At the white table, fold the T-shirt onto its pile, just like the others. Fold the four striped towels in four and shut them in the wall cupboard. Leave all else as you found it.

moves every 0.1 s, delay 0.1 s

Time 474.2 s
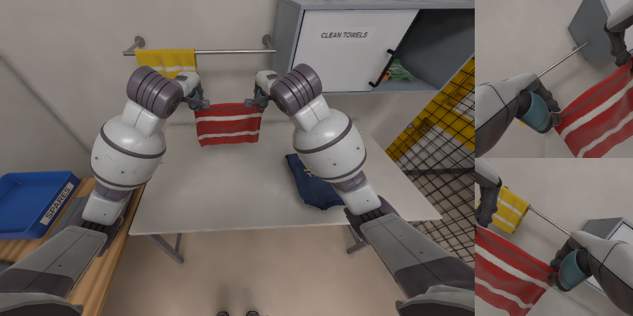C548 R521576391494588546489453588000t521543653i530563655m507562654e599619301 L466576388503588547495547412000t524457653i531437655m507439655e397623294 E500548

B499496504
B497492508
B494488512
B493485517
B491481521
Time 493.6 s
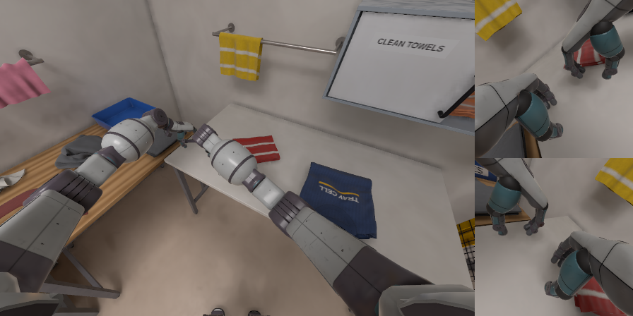C548 R465666419500600505510495599048t521524653i530592654m506592654e543625307 L431665435503600504429505430047t521476653i530408655m506408654e386599307 E500548

B504521473
B504524470
B504526467
B505528465
B505530463
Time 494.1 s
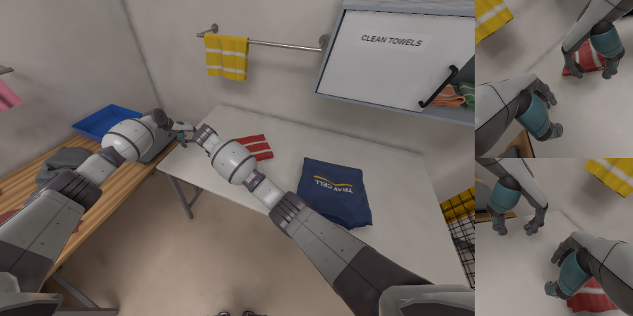C548 R465666419500600505510495599048t521524653i530592654m506592654e544625308 L431665435503600504429505430047t521476653i530408655m506408654e386599306 E500548

B506532460
B506533458
B506535456
B507536455
B507537453
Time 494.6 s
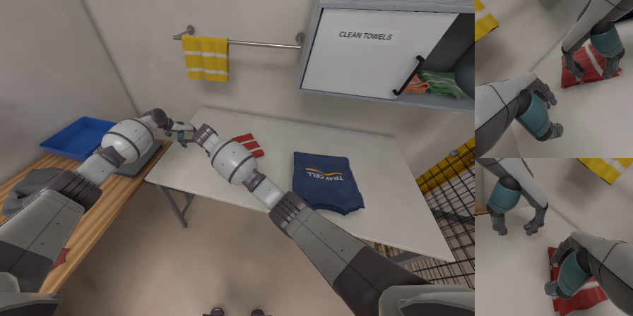C548 R465665419500600505510495599048t521524653i530592654m506592654e544625308 L431665435503600504429505430047t521476653i530408655m506408654e386599306 E500548

B507538452
B507539451
B507539451
B507539450
B508540450
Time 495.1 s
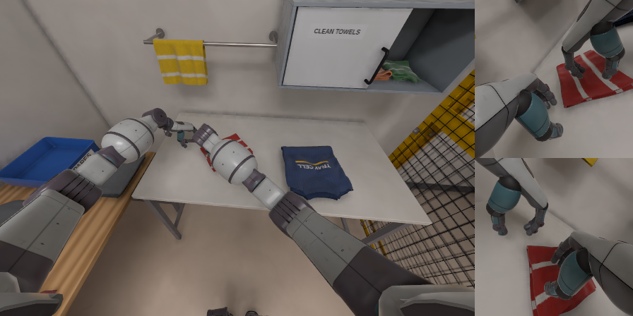C548 R465666419500600505510495599048t521524653i530592654m506592654e543625307 L431665435503600504429505430047t521476653i530408655m506408654e386599308 E500548

B508540450
B507539451
B507539451
B507538452
B507537453
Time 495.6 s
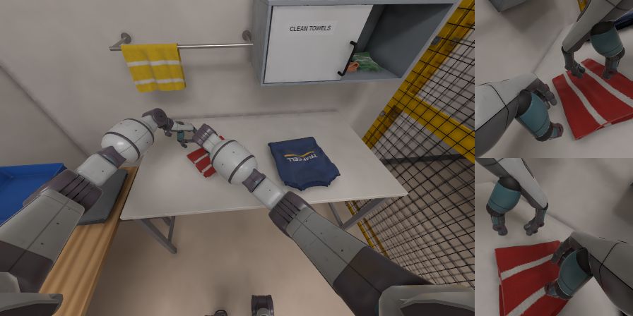C548 R465666419500600505510495599048t521524653i530592654m506592654e543625307 L431665435504600504429505430047t521476653i530408655m506408654e386599308 E500548

B507536455
B506535456
B506534458
B506532460
B505530462
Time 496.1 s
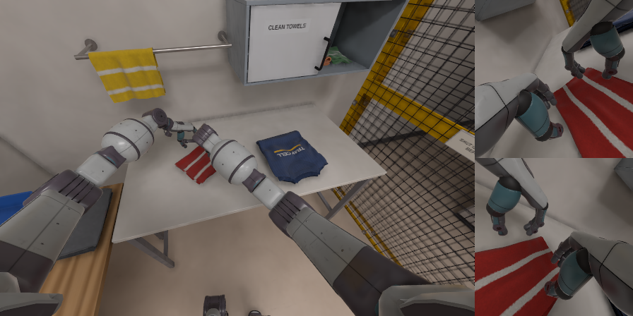C548 R465666419500600505510495599048t521524653i530592654m506592654e544625308 L431665435503600504429505430047t521476653i530408655m506408654e386599306 E500548

B505528464
B504526467
B504524470
B504522473
B503519476
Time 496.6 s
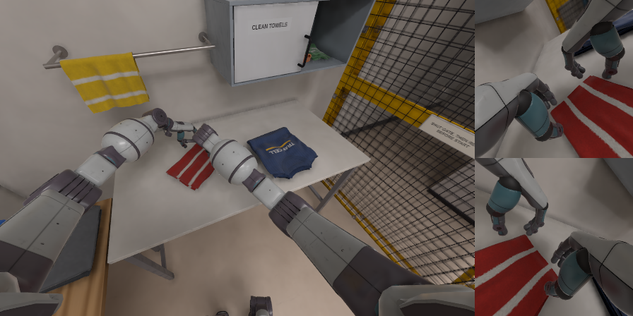C548 R465666419500600505510495599048t521524653i530592654m506592654e543625307 L431665435503600504429505430047t521476653i530408655m506408654e386599308 E500548

B502517480
B502514483
B502511486
B502508489
B501506493
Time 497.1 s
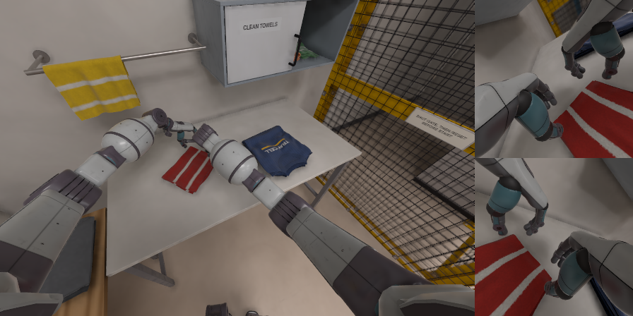C548 R465666419500600505510495599048t521524653i530592654m506592654e544625307 L431665435503600504429505430047t521476653i530408655m506408654e386599308 E500548

B500503496
hold
hold
hold
hold
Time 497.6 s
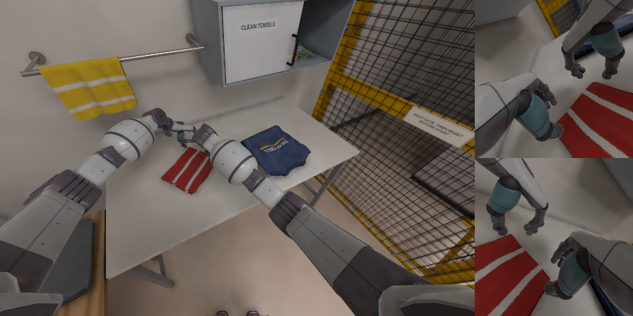C548 R465665419500600505510495599048t521524653i530592654m506592654e543625307 L431665435503600504429505430047t521476653i530408655m506408654e386599308 E500548

hold
hold
hold
R500500500 L500500500
R499503501499500500500e500497503 L500503501499500501500
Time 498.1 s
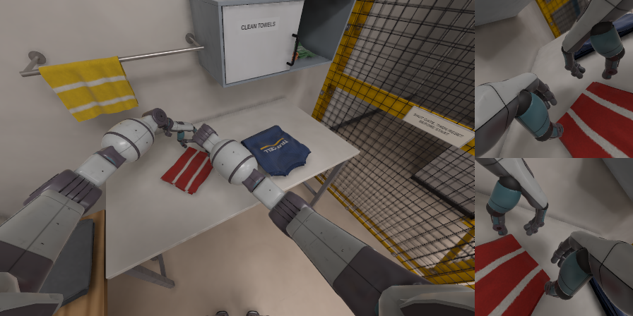C548 R465666419500600505510495599048t521524653i530592654m506592654e543625307 L431666435503600504429505430047t521476653i530408655m506408654e386599308 E500548

R497506503498500500500e501493507 L499506502
R496511505497501500500e500488512 L499511504498500502500
R494515507495501501500e497484515 L498516505497501503500
R493517508494501501500e495482516 L499517506496501504500
R493515508495501501500e493482516 L498516505496501504500
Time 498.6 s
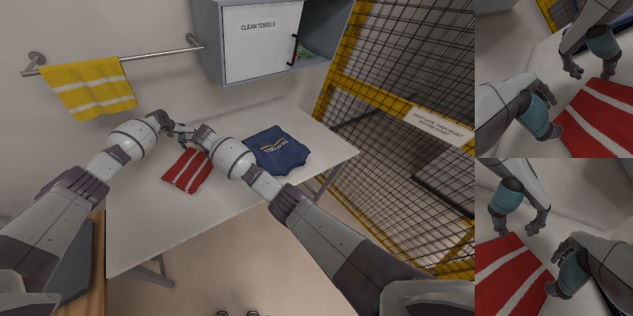C548 R462672421500600498511502599048t521524653i530592654m506592654e542618314 L430672437499600499428499431047t521476653i530408655m506408654e392598313 E500548

R495511506497500501500e495485512 L498512503497500503500
R497506504498500500500e497490508 L499507502498500502500
R499503501499500500500e499495504 L500501502
L500502500500500501500
hold
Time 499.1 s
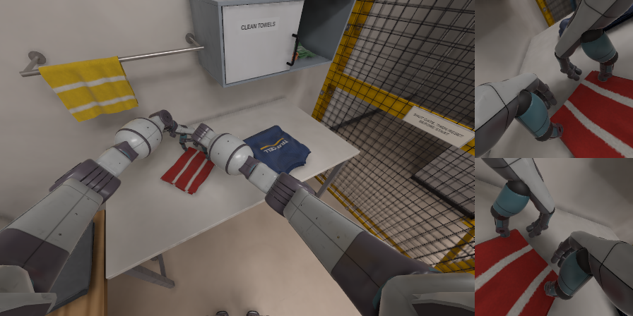C548 R460676422500600494511506599048t521524653i530592654m506592654e540614317 L429676438496600496428494431047t521476653i530408655m506408654e396597316 E500548

hold
R500501500 L500502499
R500503500e503496503 L500504500
R500506500e504494505 L500506500
R501508501e503495504 L501508500
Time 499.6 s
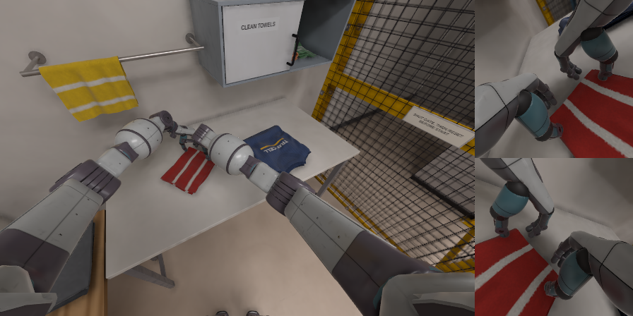C548 R460677423500600494511506599048t521524653i530592654m506592654e541612319 L430677438496600496428494431047t521476653i530408655m506408654e397598316 E500548

R500510500e501497503 L500511500
R500508500e502497503 L500509500
R499505500e502495504 L500505501
R500504500e502495504 L500504500
hold
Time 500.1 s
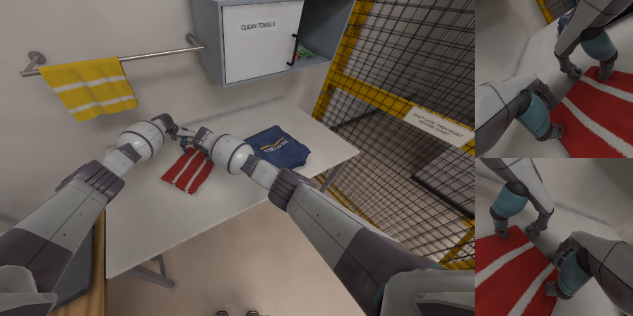C548 R460681423500600494511506599048t521524653i530592654m506592654e542610321 L430681438496600496428494431048t521476653i530408655m506408654e399599317 E500548

hold
Lt500501500
hold
Rt500501500i500499500m500498500 Lt500498500i500502500m500502500
R500503500t500505500i500496500m500495500 L500502500t500495500i500505500m500505500
R500503499 L499503499
Ri500496500m500495500 Lt500495500i500505500m500505500
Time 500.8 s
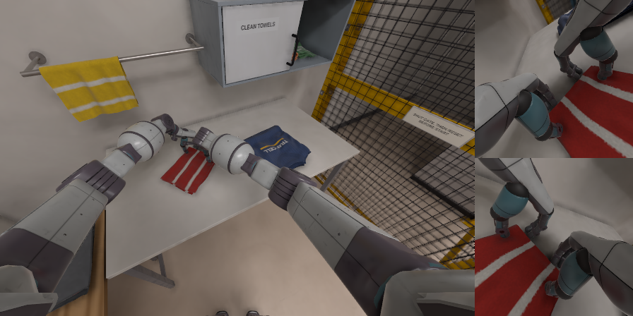C547 R460681423499600494511506599041t521527653i529589654m506588654e542610321 L429681438496600496428494431040t521473653i530412655m506412654e399599317 E500548

R501503499t501504500i500496500m500495500 Lt501496500i500505500m500505500
Ri500496500m500495500 L498503500t501496500i500505500m500505500
R500503500t500504500i500496500m500495500 Lt501495500i500505500m500505500
R500503500i500496500m500495500 L498502499t500495500i500505500m500505500
R500503499t500504500i500496500m500495500 Lt500495500i500505500m500505500
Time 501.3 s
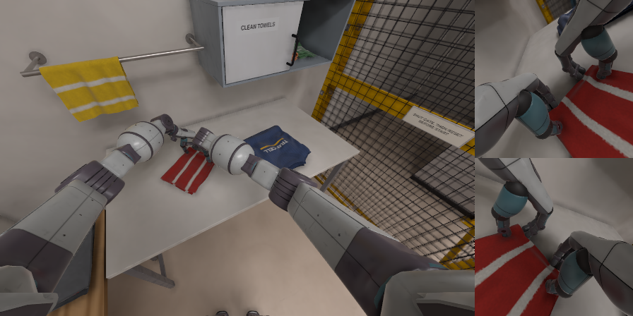C547 R460681422499600494511506599032t521529653i529583654m506581654e542610321 L429681438495600496428494431030t521469653i530418655m506419654e398599316 E500548

Rt501505500i500496500m500495500 L499503500t500494500i500505500m500505500
R501503500i500496500m500495500 L499503500t500494500i500506500m500505500
R501503500t501505500i500496500m500495500 Lt500493500i500506500m500505500
R501504499t501506500i500496500m500495500 L499503500t500493500i500506500m500505500
Ri500496500m500495500 L499503500t500498499i500506500m500505500
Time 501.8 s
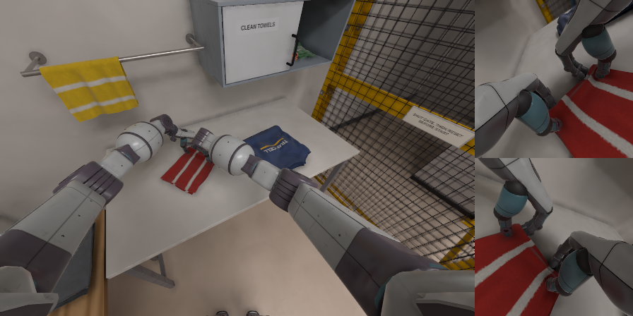C547 R460681421499600494511506599021t521534654i529577654m506572655e543611320 L428681437495600496428493431014t521463654i530428655m506428655e397599316 E500548

R501504500t501503500i500495500m500494500 L499503499i500506500m500505500
R501504500t500501500i500495500m500494500 L498503500i500507499m500505500
R501504499i500495500m500494500 L498503500i500507499m500505500
Ri500495500m500493499 Li500506499m500505499
Ri500494500m500493499 Li500506499m500505499
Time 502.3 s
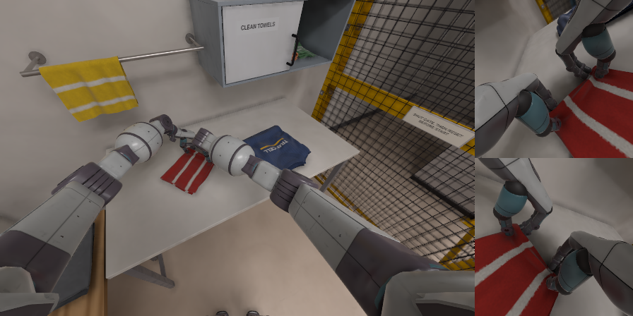C547 R460680420499600494511506599013t521535654i529571655m506566656e543611320 L428681437496600496428494431008t521463653i530435655m506435655e397599315 E500548

Ri500494500 Lt501494499i500504498m500502499
Ri500493500 Lt502481495i499511495m500505497
Ri500492499 Lt504469490i499518492m500508496
Rt501510498i500493497m500495497 Lt504468488i499520491m501509495
Rt502523494i500486494m501492496 Lt503469488i497520491m501509496
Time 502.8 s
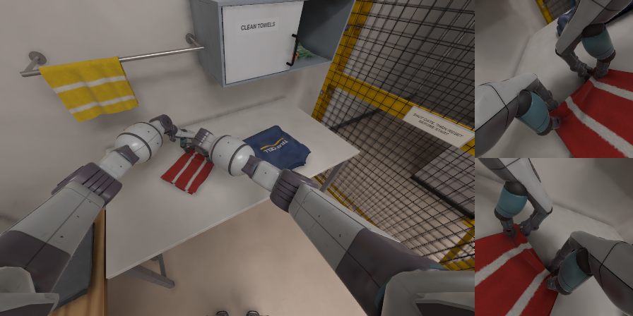C547 R460680421499600494511506599007t521535654i529562655m506562655e543611320 L428681437496600496428494431000t523459653i532438654m506439653e397599315 E500548

Rt503534489i499482491m501488494 Lt502469488i496520491m501509496
Rt503535487i499482491m501490495 Lt503469488i498522490
Rt503535487m501492495 Lt503468488m501510496
Ri497482491 Lt503467487i498522489m501510495
Rt503533487i499479490
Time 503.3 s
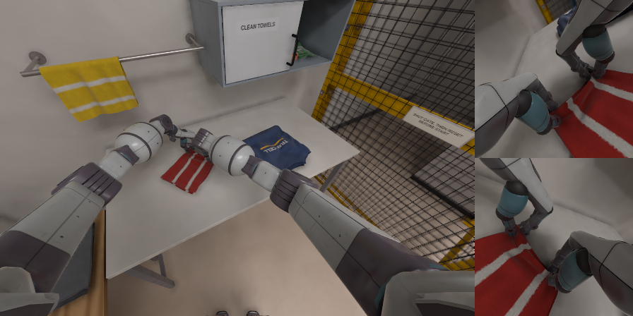C547 R460680420499600494511506599000t522541653i530562655m506558653e543611320 L428681437496600496428494431000t522458653i530439654m507440654e397599315 E500548

Rt503533487 Lm500510495
hold
R502503500 L497502500
R502500500501500500500i499477489 L497499499501500499500
R501495498502500500500 L496494498502500498500t504466487
R500488495504500499500 L495487496503500497500
R498482493506500499500 L495480494504500496500
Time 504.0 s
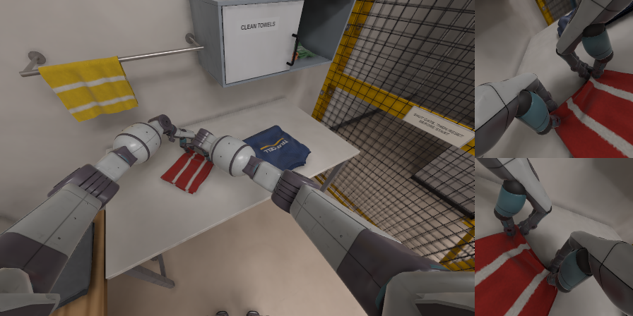C548 R460678419499600496511504599000t523542653i531562655m506558653e546612319 L428679435497600498428497431000t521458653i529438654m506440654e392600312 E500548

R497480490506501499500 L493478491504500495500i499523489
R496481488506501499500e510501499 L492479489504499495500
R495482486506501499500 L491481488505499495500
R494483484506501499500 L490481486505499495500
R493485481506502498500 L488484482504498494500
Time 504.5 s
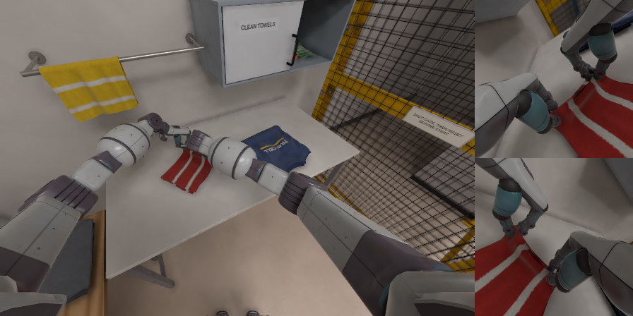C548 R458667414500600509513491599000t523542653i531562655m506559653e551614318 L425667431505600506429508431000t522458653i530438655m506440654e379602301 E500548

R492487480507502498500 L487486481505498494500
R491492479506501499500i497477489 L487490480505499495500e475502472
R491496478506501499500 L487494480505499495500e477502472
R491497479506502498500 L487496479504498495500
R490499478506502498500 L487498478504498495500
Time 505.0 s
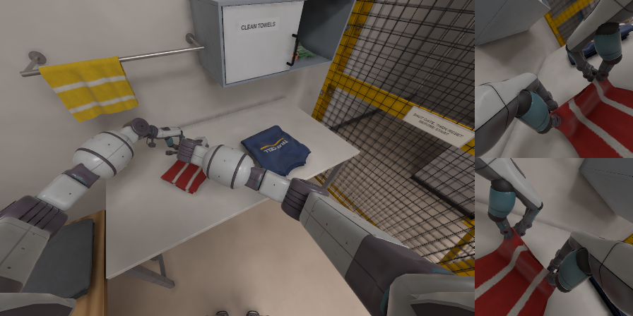C548 R453661403503597523516477596000t522543653i530563655m506559653e552618315 L419661420515598516433522429000t522457653i530437655m506440654e366603286 E500548

R489500477506502498500e495506494 L487498478505499495500
R490500479505501499500 L487499480504499495500
R493500484503501499500 L490499485503499496500
R496502490502501499500 L494500491
L498501496
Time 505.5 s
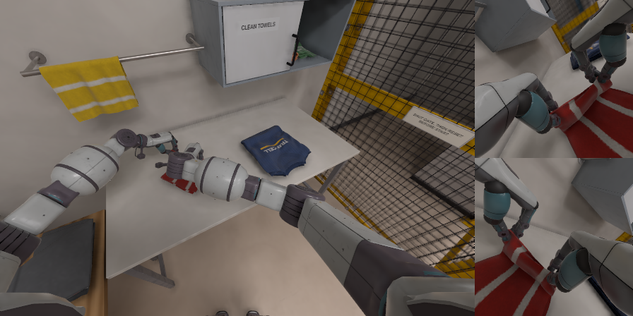C547 R448660394505595531517469593000t522543653i530563655m506559654e550621312 L415661411521595523436531430000t522457653i530437655m506440654e360605274 E500548

hold
hold
hold
hold
R499502497 L497500497501500499500
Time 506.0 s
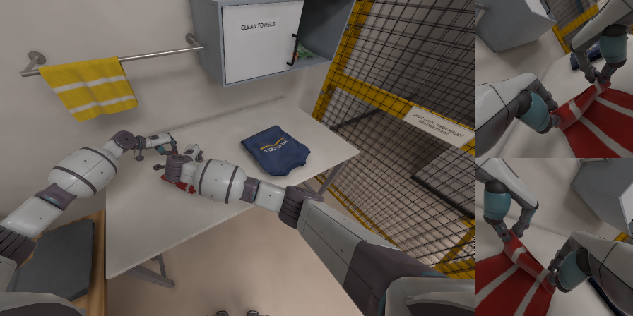C548 R448660394505595531517469593000t522543653i530563655m506559654e549621312 L415661411521595522436531430000t522457653i530437655m506440654e360604273 E500548

R497503493501500499500 L495501494
R495504488503500499500 L492504488502500498500
R493505484504500499500 L490504484503500497500
R491507481504500499500e496506494 L489507482504500497500m501511494
R491508481504500499500e496505495 L489507482504500497500
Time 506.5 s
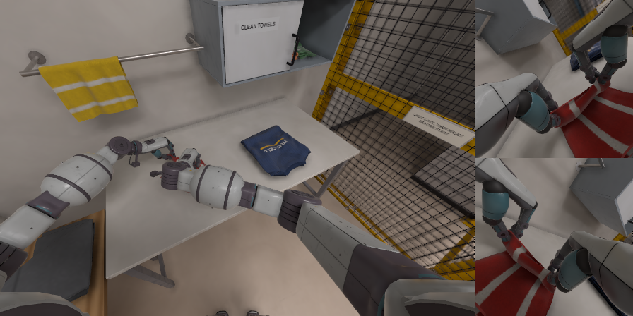C548 R445662387506593536517464592000t522543653i530563655m506559654e548624309 L411663404524593527437536431000t522457653i530437655m507440655e357606265 E500548

R492510482504500499500 L489509483503500497500
R492511483504500499500 L490509483503500497500
R492512484504500499500 L491511484503500497500
R493513485503500499500 L491513484503500497500
R494515484503500499500 L492514485502500498500e500507484
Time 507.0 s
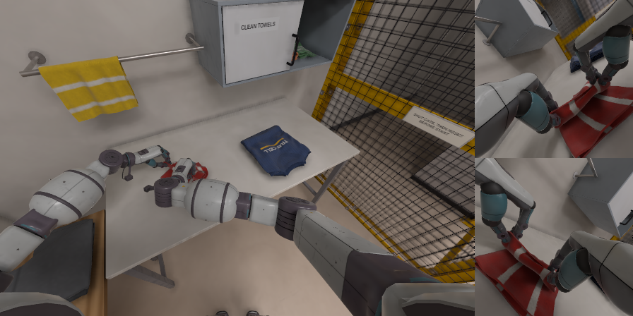C548 R440669378508590543516457589000t522543653i530563655m506559654e545628305 L406669395530590532439544434000t522457653i530437655m508439655e356610254 E500548

R493515485 L492514486502500498500e500505485
R493513486 L491513486e500505486
R493512486501500500500 L492512487
R496510489 L494510489
R498505494 L496505494
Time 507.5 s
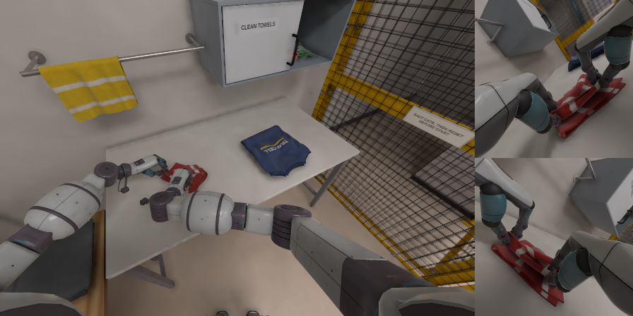C548 R437675371508589545517454587000t522543653i530563655m506559654e542631300 L403675388531589534440546434000t522457653i530437655m508439655e356613247 E500548

R499503498
L499501499
hold
hold
R500500499t503531488i498477489 Li498523489
R500500498t502521492i499487494m500499497 L498500499t502478492i498513494m499502496
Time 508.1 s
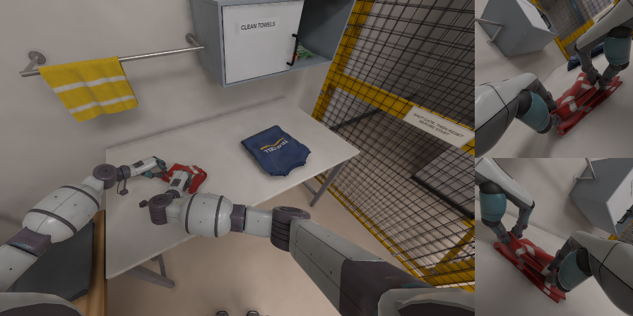C548 R436675371508589545516454587000t522543653i530563655m506559654e541631300 L403675388531589534440545434000t522457653i530437655m508439655e355613246 E500548

R500500497t500502498i499507499m500513500 L498500498t500498498i500490501m498487500
R499500497t499488501i499518501m500518501 L497499497t500512500i500480500m498478500
R499499497499500500500t499484502i499520500m500522501e499498502 L497499497t500515501i501480500m499481500
R498499496t499485501i500517499m500516500 L498500496t500514501i500484499m500486500
R498499496t500495500i500507499m500508500 L499500496499500501500t500505500i500494499m500494500
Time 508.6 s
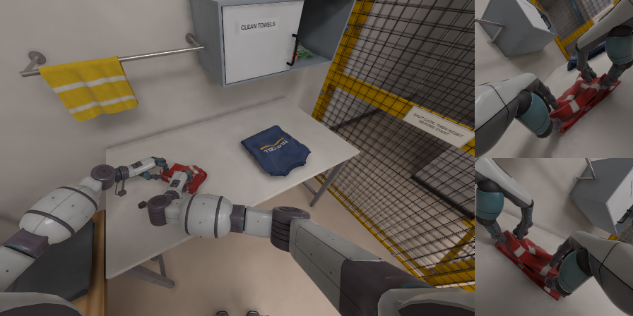C548 R436675369508589544516455588034t521531653i529585655m506584654e541631300 L402675386531589534440545434033t522469653i530415655m506416654e355612245 E500548

R498500495i500501500 L498500497t500501500m500498500
R499499496i500499500 L498498497i500501500
R499500496499500500500 L498500496
R498500497 L498500497
R498499497 L498499497
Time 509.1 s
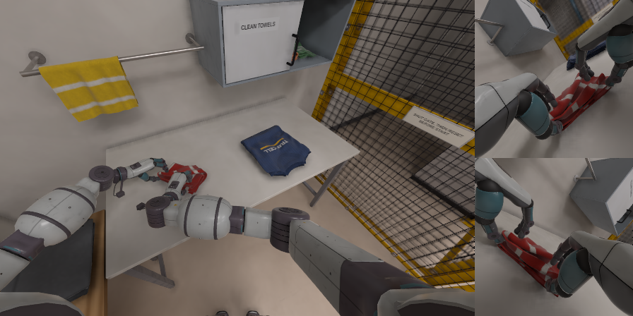C548 R435675367508590543517456588036t521530653i530586654m506586654e540632299 L400675384530590533440544434036t522470653i530414654m506414654e353611243 E500548

R499500497
R499500498 L499500498
hold
hold
hold
R499496499 L499496500
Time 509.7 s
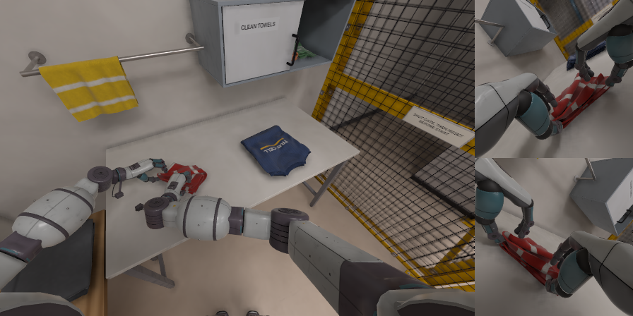C548 R435675366508590543517456588036t521530653i530586654m506586654e540632299 L400675383530590533440544434035t522470653i530414654m506414654e353611243 E500548

R499490497499499500500 L499491499
R498481495498498500500 L497482497
R499477494498498500500e504494507 L497477495
R500477493498497500500e506494508 L496476494
R502480494498496500500e509495507 L495479493500499500500
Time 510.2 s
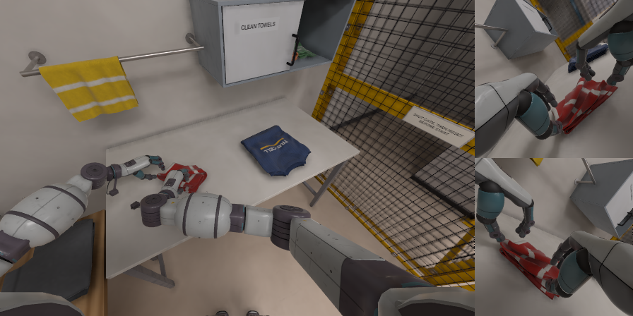C548 R434665364506591541513458590036t521530653i530586654m506586654e542630302 L399665382530590533440544434035t522470653i530414654m506414654e348605241 E500548

R505484495498494500500e515497507 L494482491500496500500
R507485497499492500500e521495508 L493482491500494500500
R510488497498490500500 L493484490500493500500
R513487499498490500500 L493484490501493499500e485474487
R517488501499491500500 L493485488501494499500e485472487
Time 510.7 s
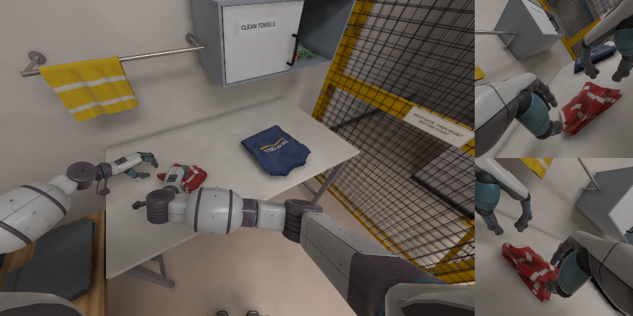C548 R439657361499592539498461592036t521530653i530586654m506586654e554628305 L394655376526589537448545427035t522470653i530414654m506414654e340592233 E500548

R519490502499491500500 L492486487500494499500e486471487
R521491503498490500500 L491486487500493500500e487469488
R523490504498490500500 L491487487501493500500e487467489
R527491505499490500500 L491488485501494500500
R529494505498490500500 L491490485500494500500
